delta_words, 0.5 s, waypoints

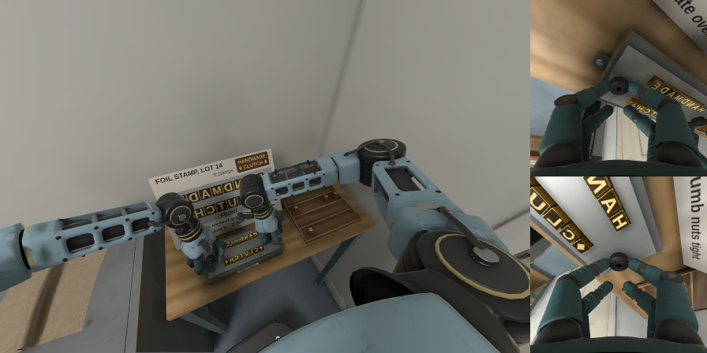R 33 553 278, 29 96 -4, 13 0 99, 22, tips 19 -19 131, 19 20 131, -19 14 130, -19 -16 130. L -156 553 194, 23 96 -17, 60 0 80, 22, tips 19 19 131, 19 -19 131, -19 -15 130, -19 15 130. Base. Head -28 45. Camera 1459, 0 71 71, 100 0 0

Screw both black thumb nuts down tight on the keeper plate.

R left 9 near 13 cw 61 close 16t500508497i500488496m500493497r500508497 L left 14 near 8 cw 61 close 16t500493498i500507497m500504499r500496499 B500500500
